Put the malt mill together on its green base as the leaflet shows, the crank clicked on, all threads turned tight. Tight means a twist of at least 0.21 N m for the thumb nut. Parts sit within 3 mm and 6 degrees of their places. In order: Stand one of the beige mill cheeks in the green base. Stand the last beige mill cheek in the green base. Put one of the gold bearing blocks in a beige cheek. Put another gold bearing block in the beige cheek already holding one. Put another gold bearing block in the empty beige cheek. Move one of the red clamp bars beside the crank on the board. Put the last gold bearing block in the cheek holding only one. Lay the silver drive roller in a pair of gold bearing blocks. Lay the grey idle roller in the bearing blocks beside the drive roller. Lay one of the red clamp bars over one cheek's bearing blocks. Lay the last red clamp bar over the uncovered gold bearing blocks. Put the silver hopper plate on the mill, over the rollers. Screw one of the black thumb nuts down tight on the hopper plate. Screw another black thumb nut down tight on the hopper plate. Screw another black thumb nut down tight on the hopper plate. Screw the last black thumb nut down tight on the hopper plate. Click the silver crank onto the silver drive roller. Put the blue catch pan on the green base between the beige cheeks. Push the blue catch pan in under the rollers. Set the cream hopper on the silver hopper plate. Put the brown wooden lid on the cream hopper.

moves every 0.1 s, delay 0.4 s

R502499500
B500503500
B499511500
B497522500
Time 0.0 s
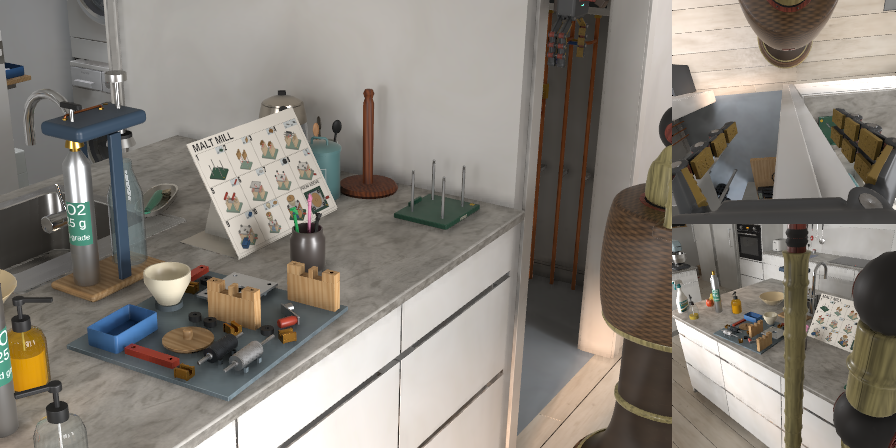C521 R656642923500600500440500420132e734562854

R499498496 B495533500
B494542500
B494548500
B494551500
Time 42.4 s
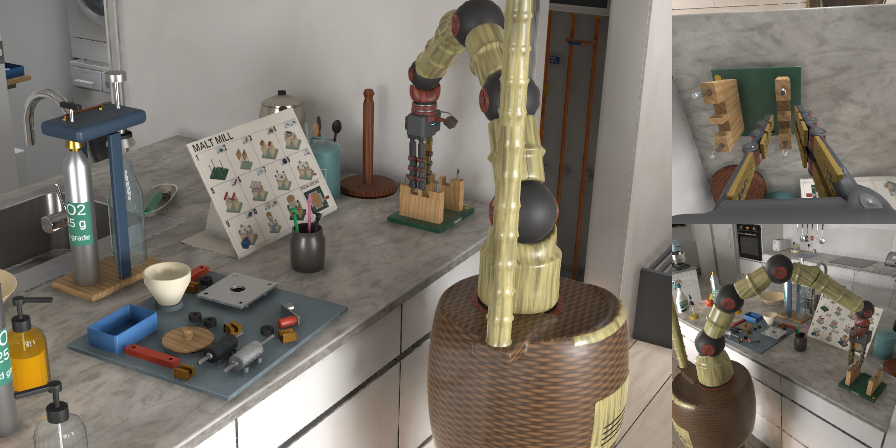C521 R560711887500600500444500417032e580594794

R463490446500491500500
R463496444500490500500
R463498444499489500500
R463498444499487501500
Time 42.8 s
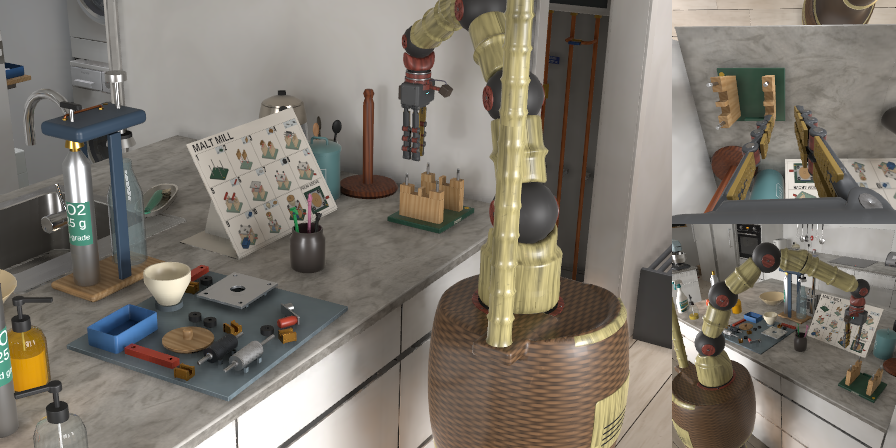C521 R553688877500600500448500415034e580584783

R463499444499487501500
R463498443499486500500
R463498443499486500500
R463498444499485501500
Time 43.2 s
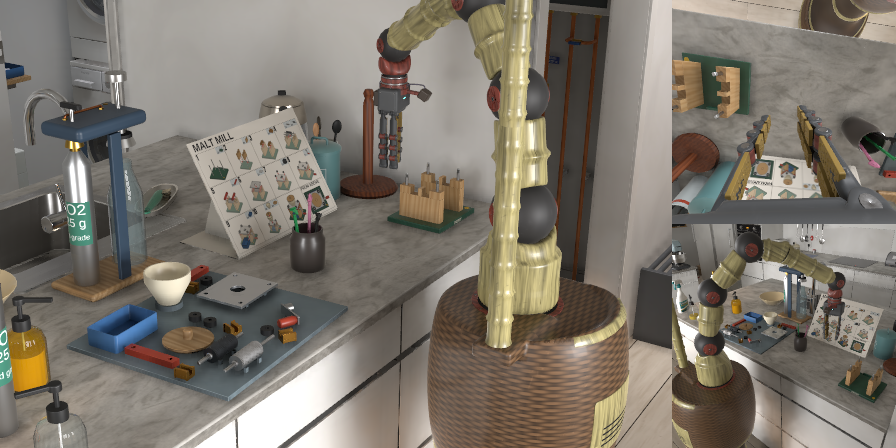C521 R539686856500600501459501409041e577576767

R463498444499485501500
R463498444499484501500
R463498444499484500500
R463500445499484500500
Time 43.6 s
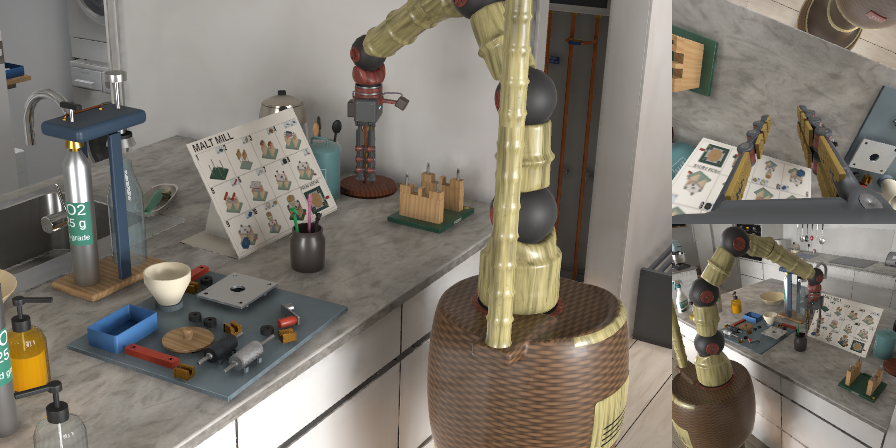C521 R521686830500600501481501402041e575571753

R463503445498484501500
R464509446498485501500
R465515447499485501500
R466521448499486501500
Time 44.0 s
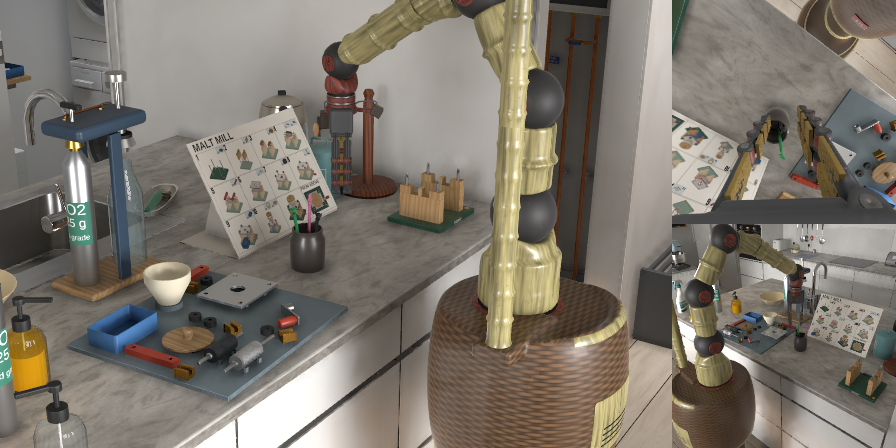C521 R505686806501600501504501400041e574569742

R466524449499486501500
R467527450499487501500
R467527450499488501500
R467527450499488501500
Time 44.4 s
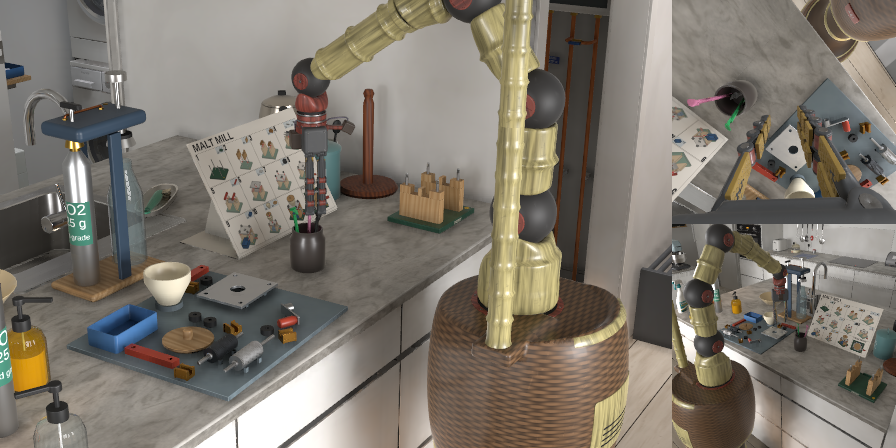C521 R490691783500600501526501404041e569570737

R467527450499488501500
R468527451499489501500
R469526452499491501500
R471523456499492501500
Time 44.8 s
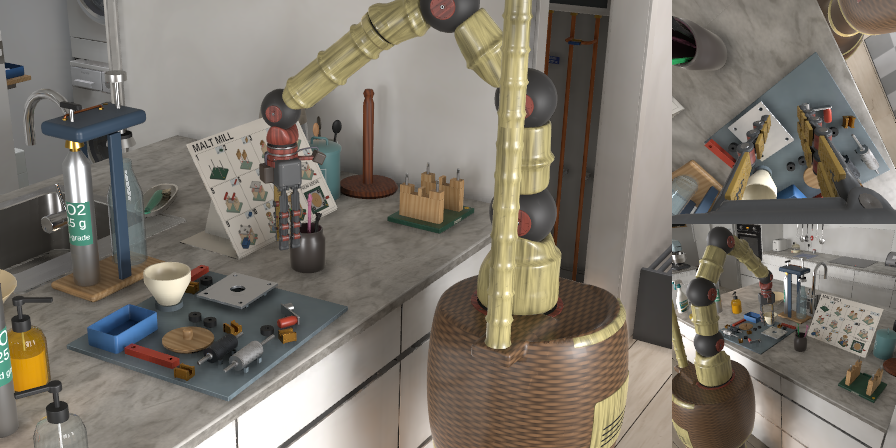C521 R475702761501600501543501410041e559573734

R474521461499493501500
R479519468499495501500
R483517475499497501500
R488514483499498502500
